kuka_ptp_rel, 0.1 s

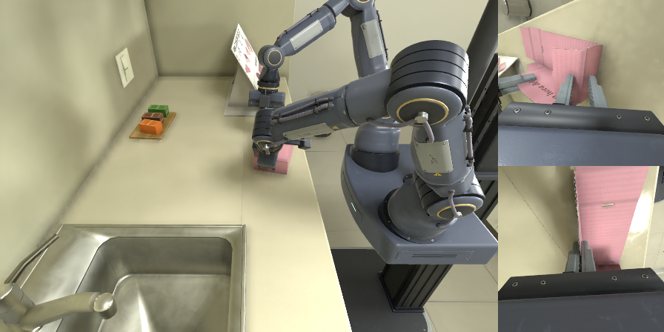R joints 8 19 16 105 -14 54 -61, 443 -168 69, 6 25 -97, -97 26 0, 1. L joints -1 34 19 102 11 45 -3, 429 -15 59, -9 -61 -79, 21 76 -61, 24. Torso joints 485. Base. Camera 489 679 555, 0 -80 -61, -100 -1 0

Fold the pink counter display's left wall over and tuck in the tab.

R: GRIP(0.0)
L: PTP_REL {A1 -3.61, A2 -0.10, A3 -2.27, A4 -0.38, A5 -3.17, A6 0.19, A7 3.74}
L: GRIP(23.7)
